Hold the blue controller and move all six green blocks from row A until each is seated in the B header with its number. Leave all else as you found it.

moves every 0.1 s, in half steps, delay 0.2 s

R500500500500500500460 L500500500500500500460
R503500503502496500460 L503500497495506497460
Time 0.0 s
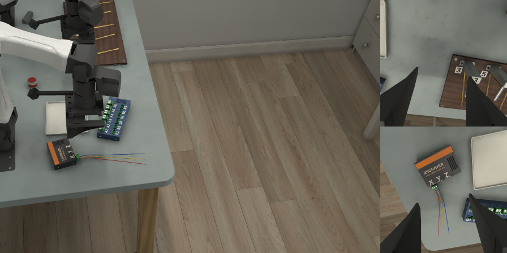C548 R441786487498600500477499597075 L423787574499600501478499598075

R506500509504492499460 L511498494490518494460
R509500512504488499480 L516498488485528489460
R512500516504486499500 L520496487482532485500
R514502519506484499500 L521492485482536483500
R515502521508482498500 L525492484479540480500
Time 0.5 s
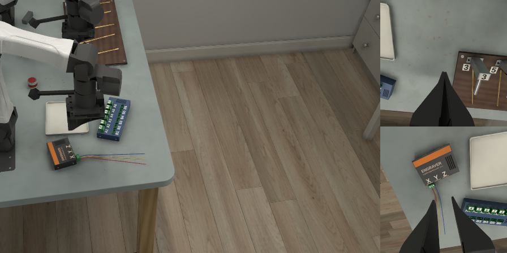C548 R442786489498600502472498596025 L426787572503600494491506599000

R517502523507480496500 L529492481478546476500
R520502524507476496500 L530494479479550472500
R521504530509474496500 L536492476480556465500
R524506534509472496500 L540492477481560459500
R524506536509468494500 L541492473481564453500
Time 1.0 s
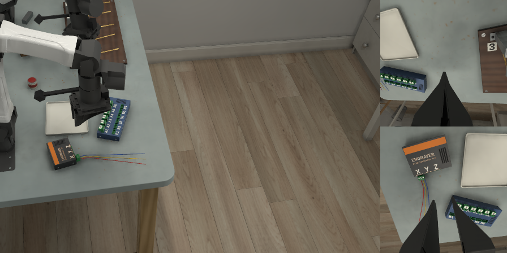C548 R445786494499600508456493590025 L432786567516595474531520593000

R527508537509466494500 L543494472485566448500
R527508539511466494500 L545496470490566443500
R530512543510464492500 L548496467492566436500
R530512543508462492500 L548500465498566433500
R530514543508462492500 L546504465502562432500
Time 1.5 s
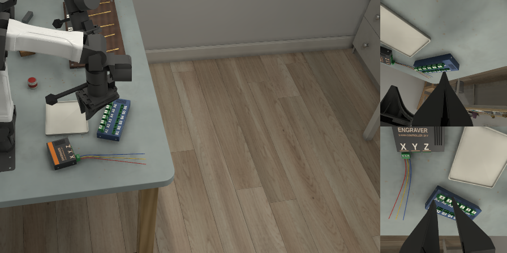C548 R450788502501599515436489576025 L442786561531582452576509564000

R528516543508464490500 L544508466505558431500
R527516541506466490500 L542512468508554433500
R525516540504466491500 L541514471512550434500
R524518536505468493500 L539518473513544438500
R522516534505470493500 L537524473516538441500
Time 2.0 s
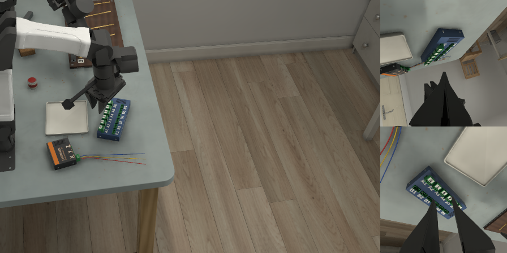C548 R458792513503597522414491550025 L454788553543560433587454514000

R521516532503472493500 L531534475518534449500
R519514529503476493500 L526534480517530457500
R518512527503478493500 L525534482518526461500
R517510523501480494500 L518530482517522464500
R514510519501482496500 L520528487514518468500
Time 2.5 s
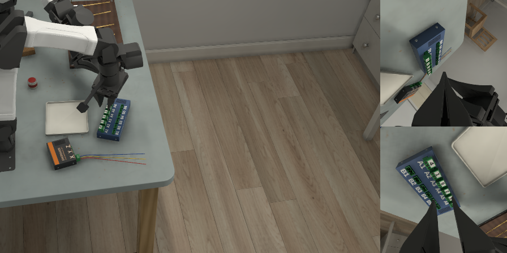C548 R463796520503597525404496528025 L463793547547549426558420483000

R512510518501484496500 L518528490514518472500
R512510516501486496500 L515528486513516477500
R509506514500490498500 L512522491511512483500
hold
R503502503
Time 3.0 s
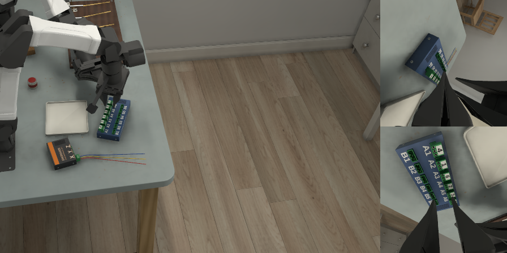C548 R465798524503596526401499516025 L467799544547546425535412468000

L504498499500500498500
hold
R500502508500498498500 L503502495
R498506521500496498500 L499510488498500500500
R494512536500496498500 L499522484
R490518547501494496500 L495534479496502501500
R490524547501494496500 L495536479
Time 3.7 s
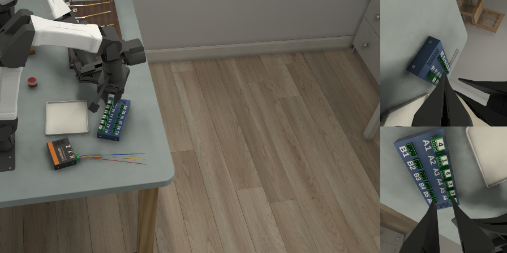C548 R466798527504596526401500513025 L467801543547546425531412465000

R492532539 L499532488
R497534525498498498500 L494540499503500503500
R498534511 L484558512509498512500
R498528502 L481558514511498514500
R498520500 L481558514
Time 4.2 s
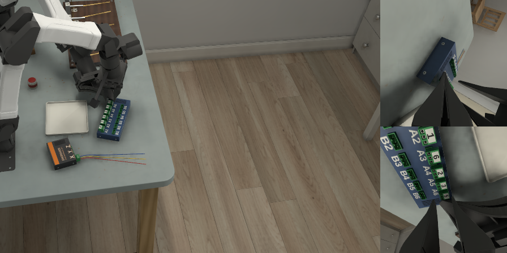C548 R464804536505596527401503510025 L466809540546546424531412466000

R500514500
L481558514510500516500
hold
L478558513
hold
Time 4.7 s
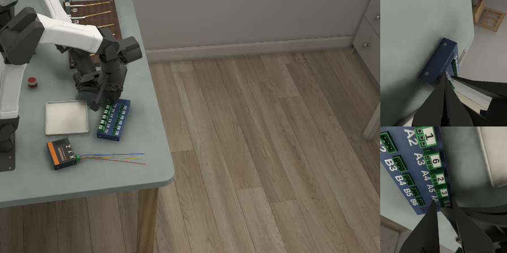C548 R464808537506596527400503509025 L467809540547546424531411466000

R498504498 L468582521515498523500
R496502499500500500475 L454618535524498534500
L450632544527498539500
L448632542
hold
L448632542
R502494502500500498500 L438654553533496546500
R508484507503500495500 L416688567541496557500
R512474510506500490500 L400720587550494569500
R517464513508500488500 L380750606558494579500
R522452516509500486500 L359778625567492590500
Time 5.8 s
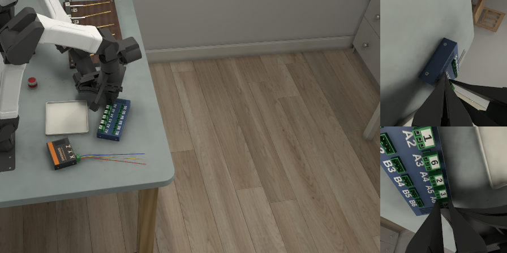C548 R464807537506596527400503509014 L466811540546548425533412465000

R527442521512500481500 L333806643575490600500
R531432522514500479500 L308830663584490611500
R536422525517500474500 L287854688592488623500
R541412528518500471500 L279858696595486625500
R543406529520500469500
R546414523519500473500 L295840684589488618500
R527460500508500490500 L319818663581488607500
R506506472494500510500 L340792637570490597500
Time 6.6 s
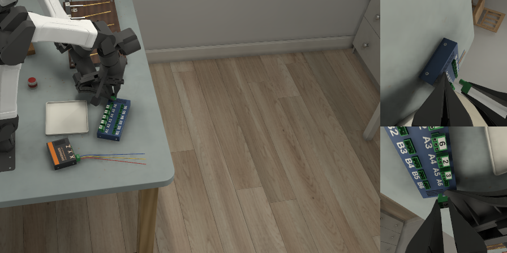C548 R468797539516593533401513511014 L465812540545549425534413464000

R502522454488500521500 L367764621562492587500
R507526456488500521500 L384738599554494576500
R508530463491500516500 L403710581547494565500
R503532477494500510500 L422676564539496555500
R502530489 L446642551530496545500
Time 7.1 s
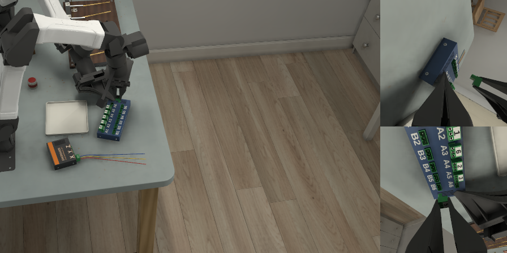C548 R471798532508596529401505510014 L466810540546547425532412464000

R501526496 L458608532522498534500
R500522498500500502500 L473572518513500522500
R500516498 L481558516510498518500
L478558513
hold
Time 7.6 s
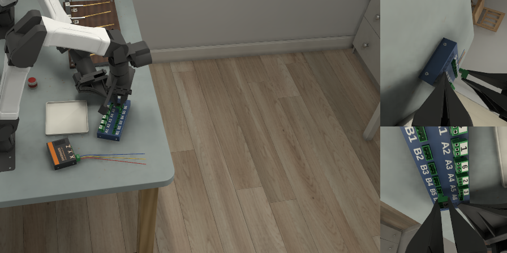C548 R472804530505596527401503510014 L467809540547546424531411466000

L481560514
hold
R500508498
R500512498
R500514498 L481558514
R502516500
R502516500
R500514500
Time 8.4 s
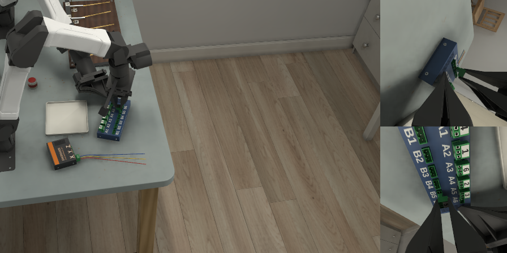C548 R472805530505596527401502510014 L467809540547546424531411466000

R490528494497500507500
R477552487493500516500
R465568481489498523500
R456578477488498527500
R447588471484500530500
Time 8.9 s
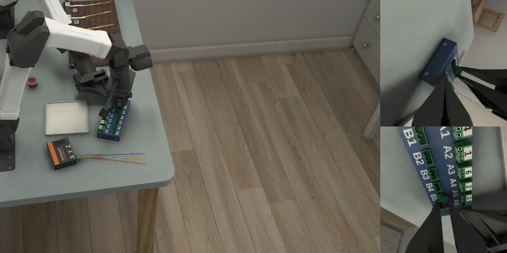C548 R472807530505596527401502510014 L467809540547546424531411466000

R437600467481500535500
R447582471484500530500
R498500502500500500500 L500500500500500500500
hold
hold
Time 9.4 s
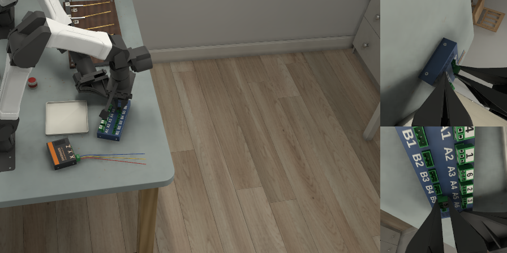C548 R472809530504596527400502510014 L467809540547546424531411466000

hold
hold
R498506498498500502511
hold
hold
hold
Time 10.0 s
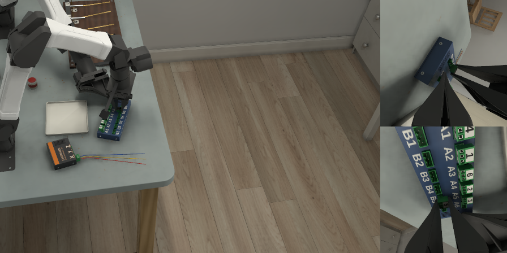C548 R472808530505596527400502510025 L467807539548544424529410467000

R500496498 L495510503
R498480500 L495504503
R491470504 L496498499
R480470502500500498500 L494492489501500504500
R466476505 L492488481501500504500
R459492507 L490490474
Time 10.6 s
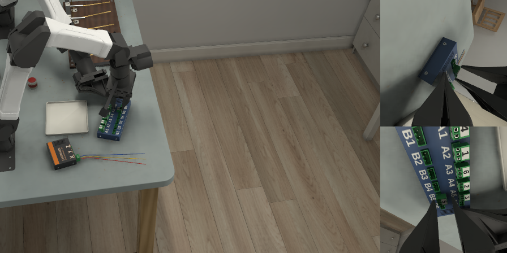C548 R471806530503596526400501509025 L467808540547546424531411466000

R464510506 L491496477500502502500
R478522501 L494506481
R492524500500502498500 L490528492501502504500
R500518500 L483556508507500513500
R500512500 L477570517512500518500
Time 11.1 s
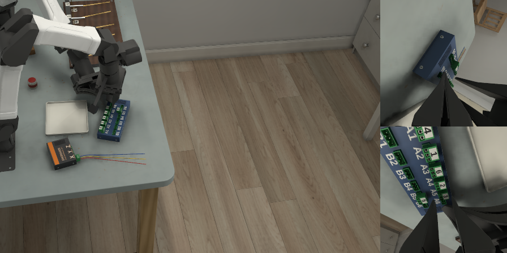C548 R463805531504596526400502509025 L465807536546547425533412465000

L473572518514500519500
R500502500 L475572518
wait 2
R501496496 L461610535523498530500
R502494491500500500475 L447642546531498540500
R501494494 L445648549532498542500
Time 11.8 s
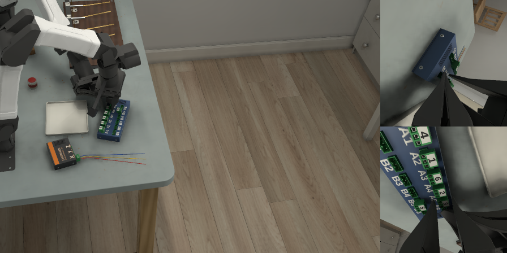C548 R463808531505596527401502510025 L465808535546546424532412465000

hold
L443646547
R502494498500500498500 L439652550534498542500
R506484501501500496500 L424682566540496553500
R513474503504500491500 L408716586549496563500
R518466506506500489500 L385746601557494575500
R523456511507500484500 L363774620565494584500
R529446512508500482500 L343802645576492596500
R534436515511500477500 L317828663585490606500
R539426520513500475500 L295852688593488617500
R544416521514502472500 L277868706601488623500
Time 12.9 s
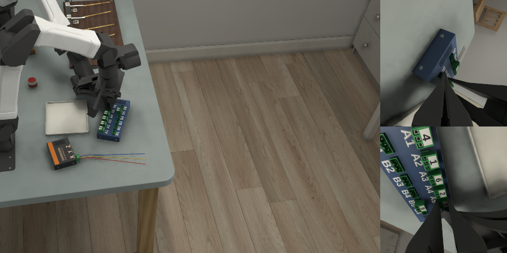C548 R463807531505596527400502509014 L464810535545548425534413464000

R548408524516500468500 L274870711601488625500
R552414521517500468500 L277866708
R530458497507500486500 L295846686593488615500
R508504470497498507500 L319822664584490604500
R500522445492498518500 L346796646574490594500
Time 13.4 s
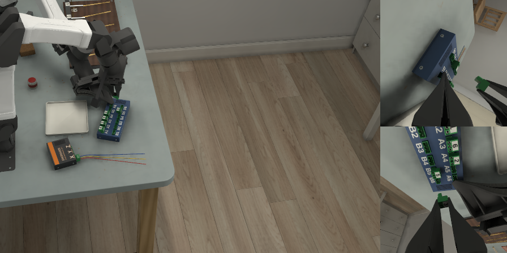C548 R470793533519592534402517511014 L464811536544549425534413463000

R500524433490498521500 L367770623565492584500
R503526440490498519500 L387738600557494574500
R502530454493498514500 L406710584549496563500
R503530475 L424678566540496553500
R502528489 L443644547532498542500
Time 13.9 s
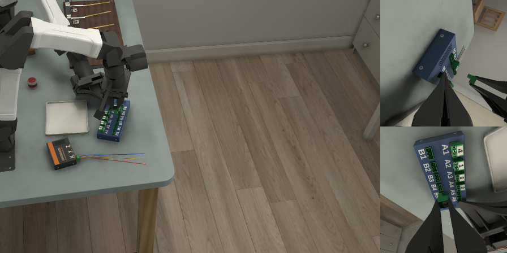C548 R470799520506596528400504508014 L465809536546547424532412465000

R500524498498500502500 L461610535523498532500
R498520500 L472580521517500523500
L476574522515498521500
R500508498 L473574518
hold
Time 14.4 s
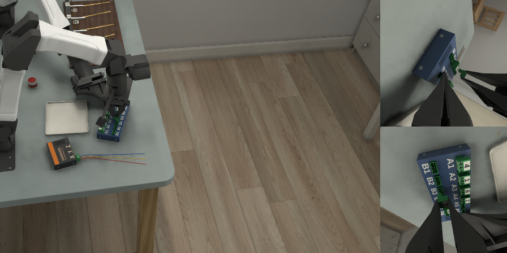C548 R471804518504596526400502508014 L465808535547545424531411466000

R498504500
hold
R497508497
R497512497
R498514498
R500512500
R500512500
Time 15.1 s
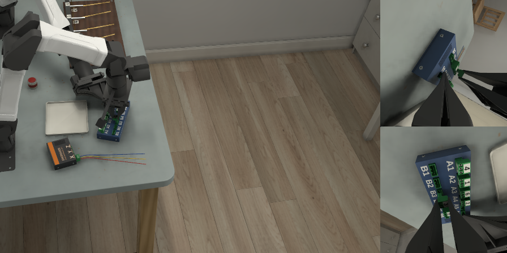C548 R470805518504596526400501508014 L465808535547545424531411466000

R497516497
R484534491498500509500
R471554488494500518500
R462564486491500523500
R453574482489500527500
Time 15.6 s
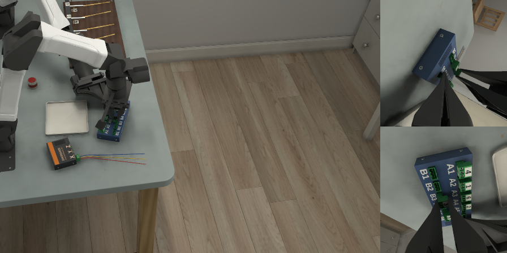C548 R470807518504596527400502508014 L465808535547545424531411466000

R446584477488500531500
R440586478487498534500
R455562483491498526500
R473536489495500515500
R487516495497500507500
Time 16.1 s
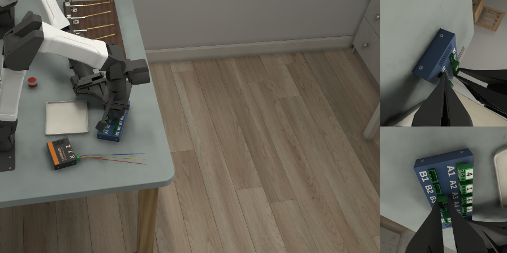C548 R470809518503596526400501508014 L465808535547545424531411466000

R497500497498500500500
R498498498
R500498498500500500500
hold
hold
R498498498498500500511
R498498498
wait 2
R498492500 L481554516512500518500
R497478503 L490516508506500509500
R492468510 L489498494503500505500
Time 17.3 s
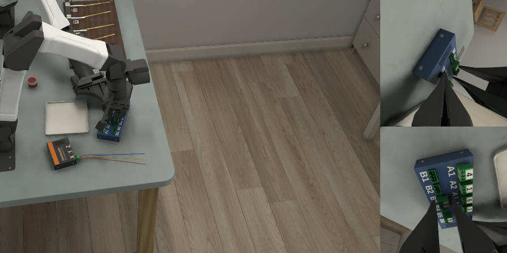C548 R470808518504596526400502509025 L465808535547545424531411466000

R480466521 L493496485
R467480528499500496500 L492498475
R462498531 L495496466
R468514523 L497506470500500500500
R482524512 L498520482
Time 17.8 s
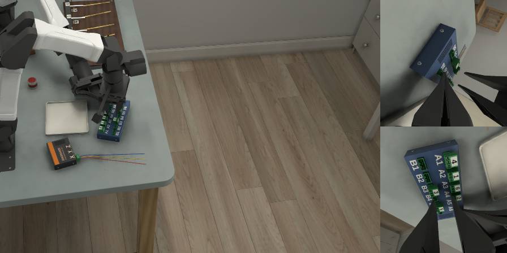C548 R467803522504596526400502508025 L464807533546547425533412465000

R495522503 L494542501505498505500
R500516500 L485562514511498512500
R502510500 L478574519516498517500
L478574519
hold
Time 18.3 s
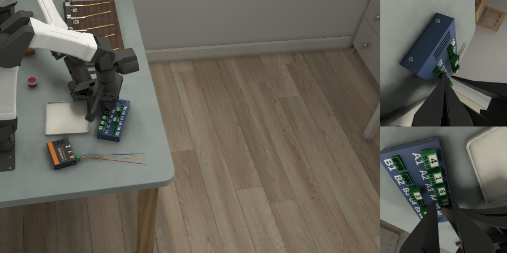C548 R463807525505596526400503509025 L464808529547546425532412466000

L478574519514500519500
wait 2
R498506498 L460614533525500529500
R498506498498500500475 L449646548533498538500
L443650547535498539500
L448650552
hold
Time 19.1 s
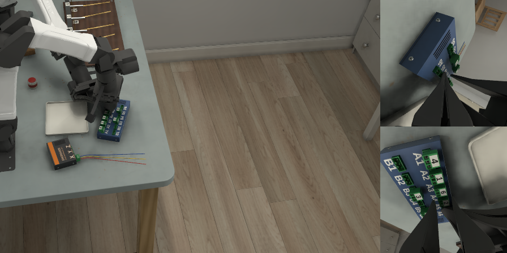C548 R463807525505596526400503508023 L464808529546547425533412466000

R500502500 L442656552536498541500
R505494503502502498500 L427686567544498552500
R511484506503502493500 L411722587553496562500
R516476509504500491500 L388752604561496573500
R523466509505500487500 L371782629571494581500
R526458515509500484500 L346812648580494593500
R532448516510500479500 L327838675588492604500
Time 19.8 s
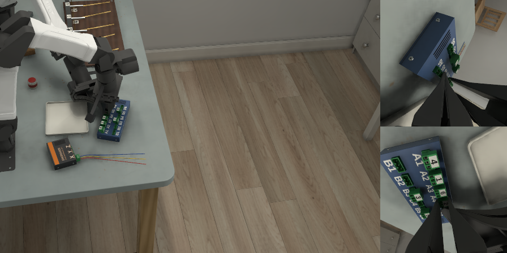C548 R463807525506596526400503509014 L463809529546548425533413465000

R535438521511500477500 L299864693599492614500
R542428522513500475500 L282878711606490620500
R546420523514500470500 L282880722607488622500
R548416522516500468500 L286876719
R551430507514498472500 L303856695598490612500
R529474481505498495500 L326830669588492602500
R507510449495500513500 L351804651579492591500
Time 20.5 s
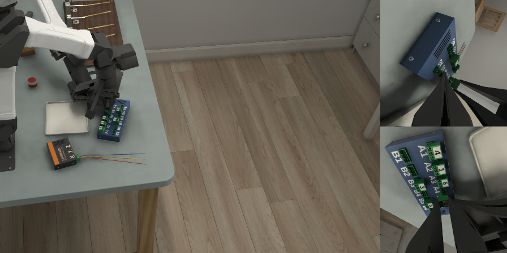C548 R466800526513595529401511510014 L463811529545549426534413464000

R502520436490500521500 L370776625569494581500
R503524440492498520500 L393746609561494571500
R503524456495498515500 L411718589552496560500
R501526475 L427682567542498550500
R502526489 L448646552533498540500
